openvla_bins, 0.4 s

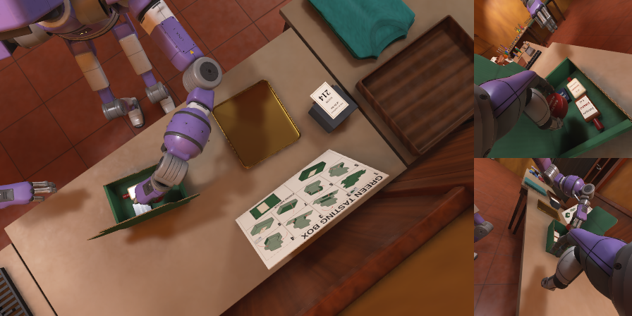R -612 102 1038, 17 12 98, 97 -21 -14, 58, tips 15 11 124, 24 83 126, 6 83 125, -10 40 66. L -260 114 1055, 7 30 95, 92 -38 5, 51, tips 14 -15 124, 24 -81 125, 7 -80 125, -10 -43 56. Base. Camera 1179, 0 -15 -99

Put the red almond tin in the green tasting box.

128 128 128 128 128 128 154 128 128 128 128 128 128 128 128 128 128 128 128 134 144 163 128 128 128 96 128 128 128 128 128 128 128 128 128 128 128 128 128 128 128
